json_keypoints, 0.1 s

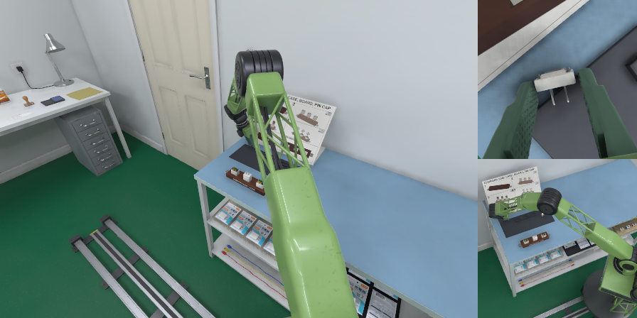R 1007 -58 812, -7 -39 -92, -93 -32 20, 40. Head -9 39. Camera 25 181 1525, 77 -12 -63, -16 -99 0
{"arm": {"points": [1015.2, -11.7, 922.0, 1035.0, -48.6, 805.6, 979.0, -67.8, 817.9]}, "head": [-0.161, 0.679]}

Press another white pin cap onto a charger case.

{"arm": {"points": [1014.1, -12.2, 922.6, 1025.4, -51.2, 807.9, 987.1, -64.7, 816.1]}}
